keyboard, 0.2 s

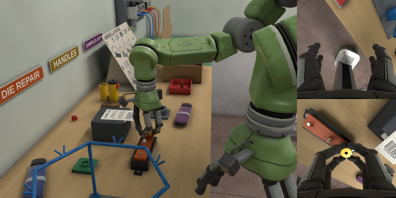R -15 464 802, 0 100 0, -49 0 87, 2, tips 19 -9 145, 18 8 144, -18 9 145, -18 -10 144. L 141 344 343, -10 100 1, -62 -7 78, 126, tips 18 74 147, 18 -74 147, -18 -74 147, -18 74 147. Base. Camera 522, -1 40 92, 100 3 0

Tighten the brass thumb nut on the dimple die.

R> e17 x2 index 0 -2 0
